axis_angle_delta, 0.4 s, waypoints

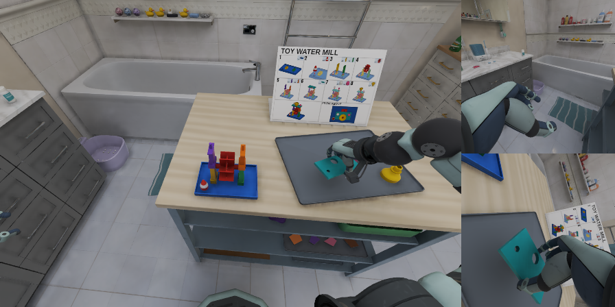R 422 -416 90, 4 -24 -97, 99 17 0, 41, tips 12 3 105, 13 75 105, 5 38 52, -9 36 47. L 379 408 152, 47 -57 -68, -77 -64 1, 30, tips 13 -10 104, 12 -69 105, 5 -36 62, -9 -34 55. Base. Head -12 48. Camera 129 -16 548, 65 -14 -74, -21 -98 0

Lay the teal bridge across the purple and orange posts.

right position: 0.9 5.8 5.5; rotation: 0.02 0.00 1.00 26.9; gripper: 2.6; thumb: 0.1 1.8 0.0; index: 0.1 -1.7 0.0; middle: 0.0 0.0 0.0; ring: 0.0 0.0 0.0
left position: 0.0 0.0 0.0; rotation: -1.00 0.01 -0.05 0.1; gripper: 3.1; thumb: 0.0 0.0 0.0; index: 0.0 0.0 0.0; middle: 0.0 0.0 0.0; ring: 0.0 0.0 0.0
base: 0.0 0.0 0.0
head: 0.1 0.0
